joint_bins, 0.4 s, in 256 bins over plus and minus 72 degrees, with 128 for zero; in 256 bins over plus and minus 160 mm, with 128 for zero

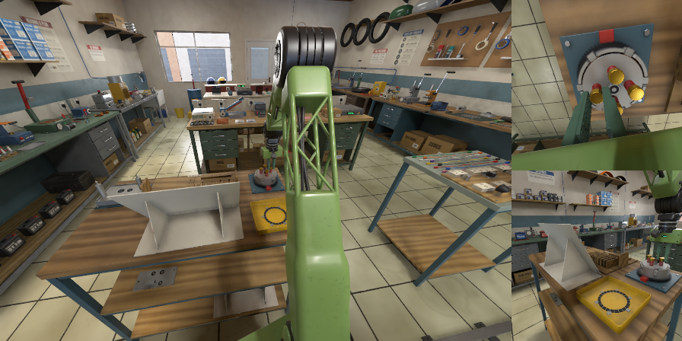R joints 18 31 104 0 45 167, 777 -236 94, 0 0 -100, 9 100 0, 20. Torso joints 540. Base. Head -22 32. Camera 23 161 623, 78 -31 -54, -37 -93 0

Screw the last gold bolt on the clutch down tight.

128 128 128 128 128 128 73 128 128 128 128 128 128
